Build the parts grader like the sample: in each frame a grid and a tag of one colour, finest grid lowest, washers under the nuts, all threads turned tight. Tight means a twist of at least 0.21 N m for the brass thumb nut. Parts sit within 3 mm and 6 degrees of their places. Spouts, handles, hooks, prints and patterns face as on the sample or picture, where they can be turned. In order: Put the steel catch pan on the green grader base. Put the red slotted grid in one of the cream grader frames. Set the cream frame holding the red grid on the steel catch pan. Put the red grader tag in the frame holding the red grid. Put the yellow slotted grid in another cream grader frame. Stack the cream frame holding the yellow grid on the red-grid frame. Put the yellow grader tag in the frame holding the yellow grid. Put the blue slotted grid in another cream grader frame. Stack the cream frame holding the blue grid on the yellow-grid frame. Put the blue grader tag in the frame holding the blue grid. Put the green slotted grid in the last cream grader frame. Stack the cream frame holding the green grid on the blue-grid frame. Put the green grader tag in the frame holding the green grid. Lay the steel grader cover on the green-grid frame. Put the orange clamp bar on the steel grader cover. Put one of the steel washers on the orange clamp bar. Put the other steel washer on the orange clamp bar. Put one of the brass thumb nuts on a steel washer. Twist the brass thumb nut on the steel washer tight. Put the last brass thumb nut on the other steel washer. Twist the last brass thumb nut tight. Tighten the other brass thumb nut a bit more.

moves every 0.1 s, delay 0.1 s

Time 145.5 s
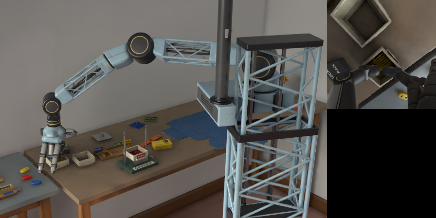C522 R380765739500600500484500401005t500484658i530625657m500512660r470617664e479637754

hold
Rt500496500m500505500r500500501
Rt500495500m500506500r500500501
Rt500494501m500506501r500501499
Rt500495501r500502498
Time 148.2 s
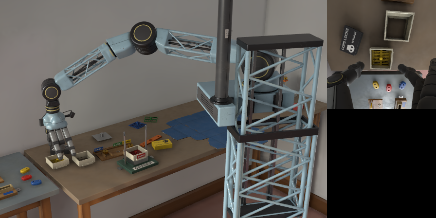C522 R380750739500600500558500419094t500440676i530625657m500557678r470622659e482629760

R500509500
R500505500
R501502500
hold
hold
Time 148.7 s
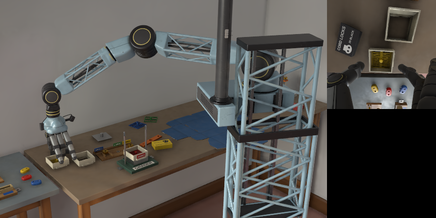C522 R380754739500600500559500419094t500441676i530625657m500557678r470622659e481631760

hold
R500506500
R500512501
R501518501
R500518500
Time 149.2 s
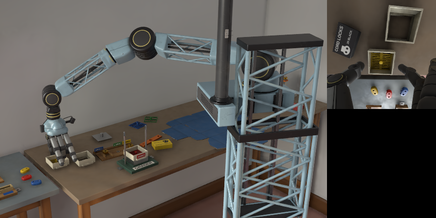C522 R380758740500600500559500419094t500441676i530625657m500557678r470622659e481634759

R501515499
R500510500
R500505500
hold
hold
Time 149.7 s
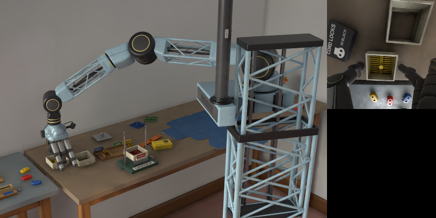C522 R380763739500600500559500419094t500441676i530625657m500557678r470622659e480638758

hold
Rt500509500m500489500
Rm500487500
Rm500488500
Rm500489500
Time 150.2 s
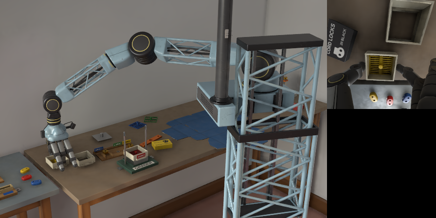C522 R380763739500600500559500419079t500447676i530625657m500549678r470622659e480638759

Rt500506499m500488499
Rt500509499m500487499
Rt500511498m500486498
Rt500512498
Rt500513498
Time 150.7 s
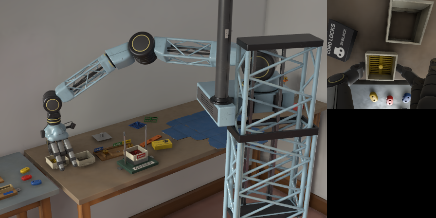C522 R380763739500600500559500419075t500448676i530625657m500546678r470622659e480638759

Rt500513498
hold
hold
R501490500
R502479500
R506462501
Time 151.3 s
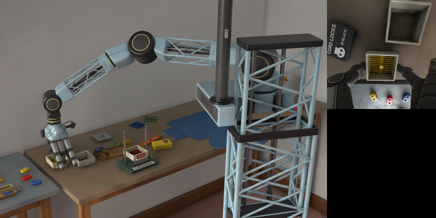C522 R380761739500600500559500419075t500450675i530625657m500548678r470622659e480637759

R512453501
R524449501
R535452501
R545455501500499499500
R551460502e530442523
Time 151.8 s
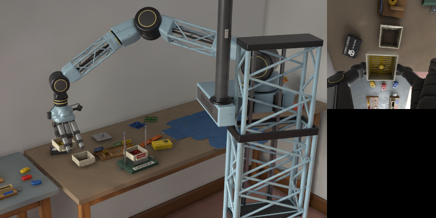C522 R394736740499600500559501419075t500450675i530625657m500548678r470622659e489606768

R555465502500499499500
R558468503
R559470502
R559471501499499499500
R559472501
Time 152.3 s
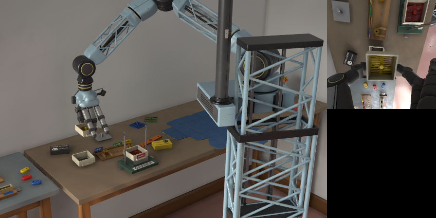C522 R422720741499600501560501420075t500450675i530625657m500548678r470622659e507578776

R559472502
R560473502500499498500
R560474502
R559480502
R558486502499499499500
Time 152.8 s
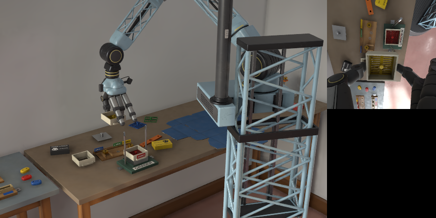C522 R449708742499600501561501421075t500450675i530625657m500548678r470622659e524560777

R550499502
R540511501
R525527501
R513539500
R505547500
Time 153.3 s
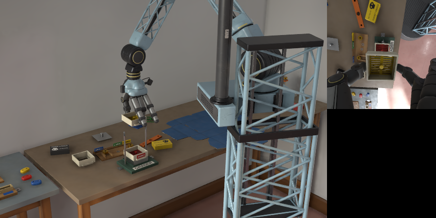C522 R470715743499600500562500421075t500450675i530625657m500548678r470622659e531553776

R501550500
R500549500
R500546500
R500535500
R500524500
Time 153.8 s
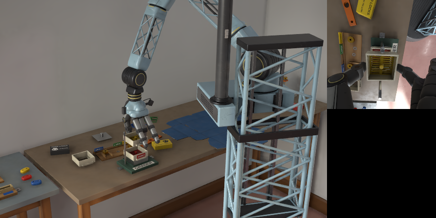C522 R470739743500600499562499421075t500450675i530625657m500548678r470622659e515567774

R501512500
hold
hold
hold
R499505500499499499500
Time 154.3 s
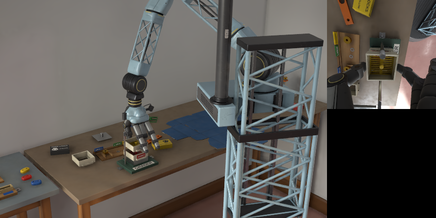C522 R470742743500600500562500421075t500450675i530625657m500548678r470622659e513569773

R499511501498499498500
R499513502
R499509501
R501506499
R501505499
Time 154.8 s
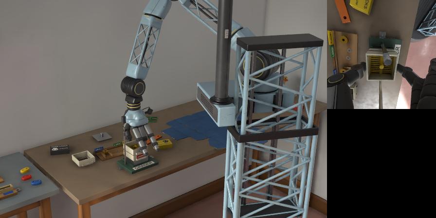C522 R470747743502600498562497422075t500450675i530625657m500548678r470622659e511573776

hold
hold
Rt500499502m500488500r500502498
Rt500498503m500487499
Rt500499502m500490499r500502499
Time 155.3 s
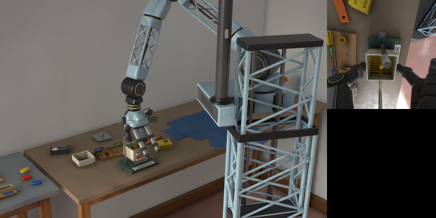C522 R470747742502600498562497422076t500447676i530625657m500546678r470622660e510574776

Rt500502500m500498500r500501499
Rt500503498m500502500
Rt500503499m500503500
Rt500501499m500502500r500499501
Rm500502500
Rt500498500m500504500
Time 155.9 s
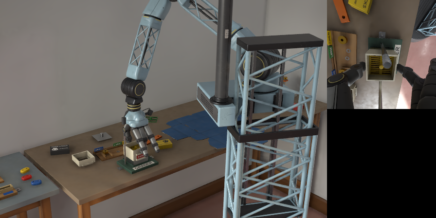C522 R470748743502600498562497422079t500447676i530625657m500549678r470622659e510574776

Rt500493500m500508500r500501499
Rt500492500m500510500r500502498
Rt500495500m500506500
Rt500499500m500501500r500502498
R500500500m500498500
hold
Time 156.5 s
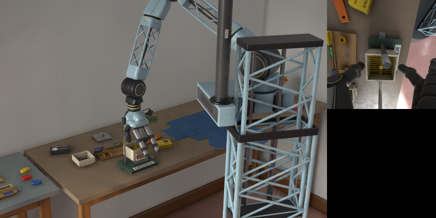C522 R470748743502600498562497422092t500441676i530625657m500557678r470624657e510574775

hold
R500492500
R500486500
R500483500
R501486500
hold
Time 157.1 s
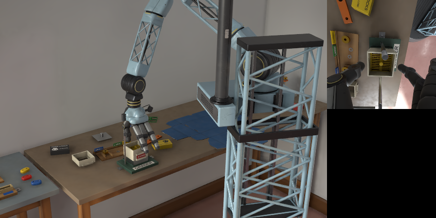C522 R470743742501600498562498422092t500441676i530625657m500556678r470625657e512571776

R500497500
hold
hold
hold
R501489500t500501500m500498500
R501477500500501500500t500504500m500495500
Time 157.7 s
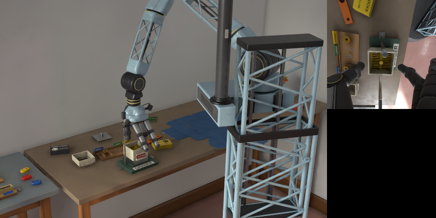C522 R470741742502600498562497422092t500441676i530625657m500556678r470625657e515569777

R500465502500504500500t500508500m500492500
R499461505500509500500t500510498m500489496
R497465509500519500500t500511493m500489491
R496474513500528500500t500512488m500489487
R494485517500536500500t500511485m500490486
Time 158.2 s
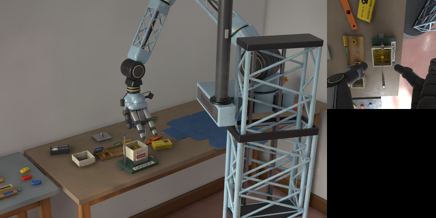C522 R469726744501600498551498414069t500452674i530625657m500543674r470625657e525559777

R492494521500542500500t500511488m500490491
R492501522500545500500t500508493m500490496
R492505522500546500500t500505497m500490499
R492508522500546500500t500503499m500489499
R492508522500546500500t500503501m500495500
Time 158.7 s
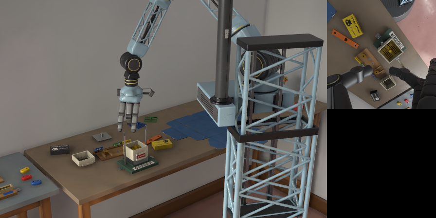C522 R466723754500600498480498402036t500468657i530625657m500527660r470625657e526555773

R492508522500545500500t500505502m500495500
R492508522501545500500t500508501m500496500
R492508522501545500500t500510500
R492508521500545500500t500502499i500499501m500496498r500499501
R493508522500546500500t500499500i500499500m500499500r500501500
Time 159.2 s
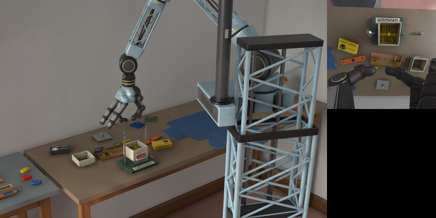C522 R461728767499600499411499455019t500476658i530625657m500518660r470625657e519558767

R493508522500546500500t500501500i500500499
R492508521500545500500t500504500i500501499
R492509522500545500500t500504498i500500501m500495498r500498502
R492512522500545500500t500507496i500496504m500488494r500495504
R492516521500543500500t500502500i500499500m500501500r500500499
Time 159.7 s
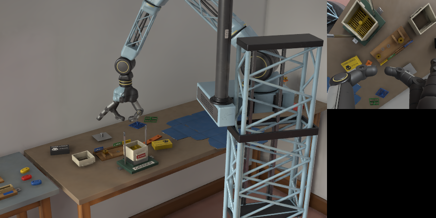C522 R457732777499600499403500526015t500478658i530625656m500517659r470624657e514562763

R493523519500540500500i500502498m500505503r500502498
R494531517500535500500
R496538513500526500500
R497541508501517500500
R499535504501508500500
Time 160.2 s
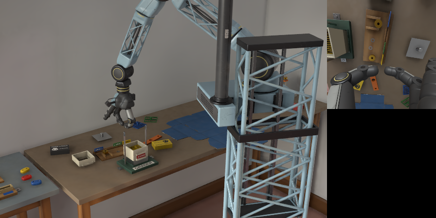C522 R454745786500600499440501580013t500481657i530623659m500517660r470625657e504574763

R500525500
R500512500
hold
R500500500
hold
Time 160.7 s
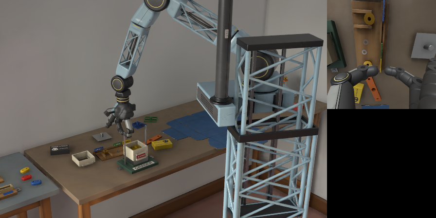C522 R453756787500600500446500584014t500481657i530623659m500517660r470625657e499582764

R501501500
R500509499
R500518499500500501500
R500521500
R500516501
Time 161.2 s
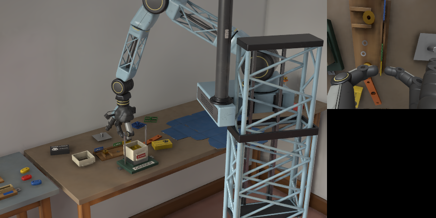C522 R453762787500600500446500584014t500481657i530623659m500517660r470625657e497587765

R500508500
hold
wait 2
Rt500504501i500502498m500496500
Rt500505501m500495500
Rt500505500m500495500
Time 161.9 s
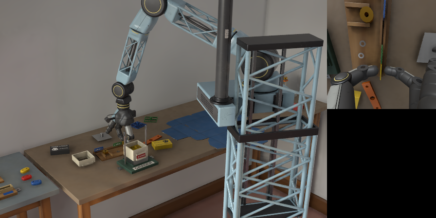C522 R453764787499600500446500584012t500481658i530623659m500517660r470625657e496589765

Rt500505500m500495500
Rt500504500m500495500
Rt500504500m500495500
Rt500504500
Rt500501498i500502498m500496497r500499501
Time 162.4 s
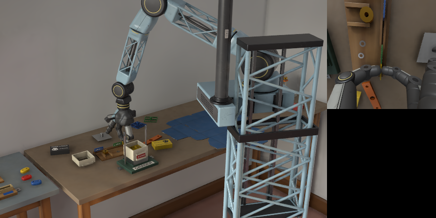C522 R453764787499600500446500584000t500488658i530622659m500509661r470625657e496589765

Rt500501497i500499501m500495496r500494505
Rt500503498i500498502m500494497r500493506
Ri500497502r500493506
Ri500497503m500494498r500493506
Rt500505498i500496503m500493497r500494505
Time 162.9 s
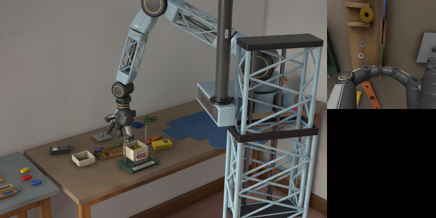C522 R453764787499600500446500584000t500488658i530619662m500507660r470618663e496588765

Rt500505497i500493505m500493496r500497502
R500500500i500493505m500492496
R500496500t500506497i500493505m500491495r500499500
R500491500t500506496i500493504r500501499
R501486500t500507496i500494504m500490494r500502499
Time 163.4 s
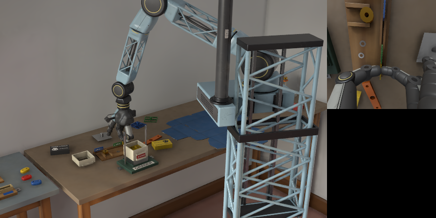C522 R453763787499600500446500584000t500488658i530611668m500507660r470609670e496588765

R501485500i500494503m500489493r500502499
R500489500i500494504
hold
Ri500495502r500499500
Ri500499500
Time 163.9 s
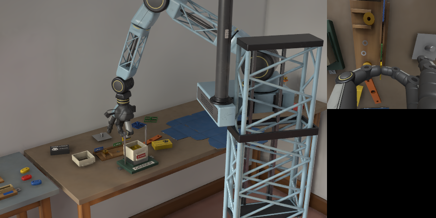C522 R453758787499600500446499584000t500488658i530602674m500507660r470609670e498584764

R501498499i500499500
R502490497i500497501r500503498
R504480492500499500500
R508468481500499501500i500496502
R511459470499498502500
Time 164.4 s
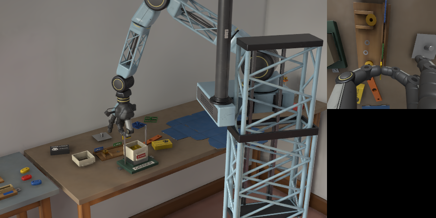C522 R454753785499600500445499584000t500488658i530596675m500507660r470603673e501577761

R515455461499498503500
R518455456499498503500
R519456451499498502500
R519457450499497502500
R519459450499497502500
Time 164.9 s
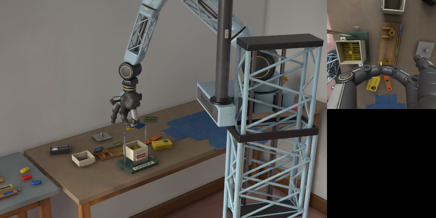C522 R461733766494600499443497582000t500488658i530595677m500507660r470604673e512558751

R519462450498497503500
R519469450498498502500
R519477452498498502500
R515493459499498502500
R511509470499498501500
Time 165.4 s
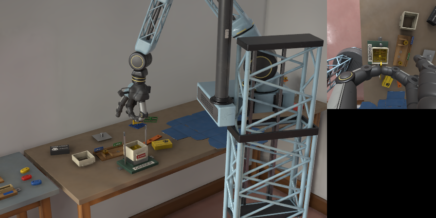C522 R472715739489599497439496579000t500488658i530595677m500507660r470604673e529541734

R506529483
R502543492
R501550498499500500500
R500548499
R500537500
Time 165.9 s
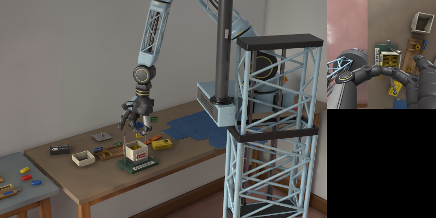C522 R474730732489599496438496578000t500488658i530595677m500507660r470604673e517550735

R501525500500500501500
R501512501
hold
hold
hold
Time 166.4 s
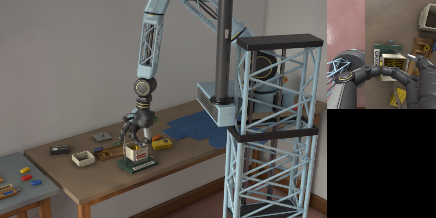C522 R474742732488599496438496579000t500488658i530594677m500507660r470604673e508560739

R499504502
R499509505499499499500
R499511504
R500510503
R500508500
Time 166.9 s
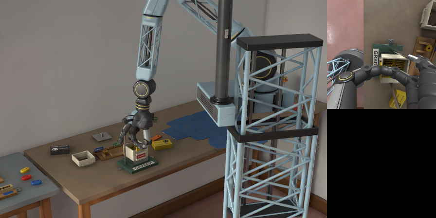C522 R474745733489599495437497578000t500488658i530594677m500507660r470604673e506562741

R501506501
R502504502
R503502502
R503501502
hold
